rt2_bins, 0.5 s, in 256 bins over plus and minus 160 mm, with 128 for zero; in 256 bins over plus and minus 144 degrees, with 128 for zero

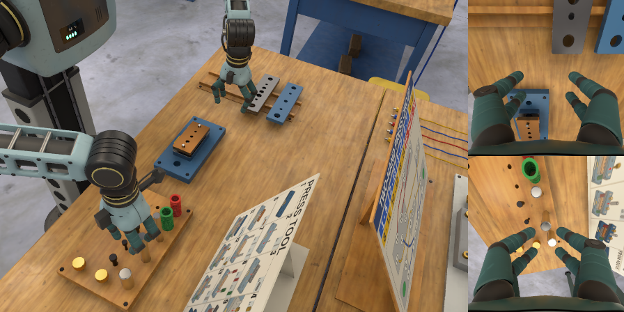R 498 -360 147, 0 0 -100, 97 -25 0, 30, tips 19 -23 131, 19 23 131, -19 23 131, -19 -22 131. L 465 171 81, 0 -1 -100, 100 0 0, 67, tips 19 41 131, 19 -41 131, -19 -41 131, -19 41 131. Camera 791 -629 803, -24 62 -74, 90 43 7

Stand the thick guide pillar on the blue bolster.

0 128 128 128 128 128 128 185 128 128 128 128 128 128 128 128 128 128 128 128 149 209 121 128 128 128 102 128 128 128 128 128 128 128 128 128 128 128 128
